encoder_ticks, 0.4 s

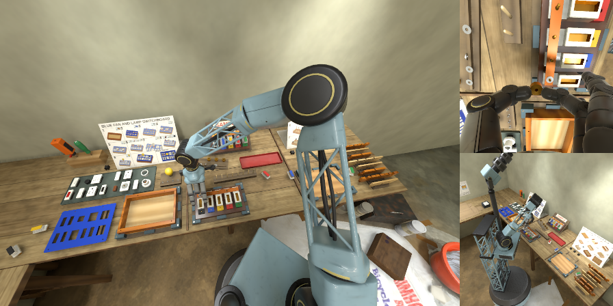R joints -38 49 51 110 -51 48 -108, 209 604 104, -1 -1 -100, -71 -70 2, 16, tips 0 -21 158, 30 95 176, 0 19 160, -30 97 176. Torso joints 539. Base. Head 35 52. Camera 1 253 863, 50 35 -79, 58 -82 0
1619,2600,2633,3300,1471,2598,821,16,0,-21,158,30,95,176,0,19,160,-30,97,176,539,0,0,2048,2449,2640

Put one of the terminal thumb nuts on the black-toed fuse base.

1602,2596,2621,3348,1452,2561,862,1,0,-16,155,30,94,176,0,10,157,-30,95,176,539,0,0,2048,2448,2640
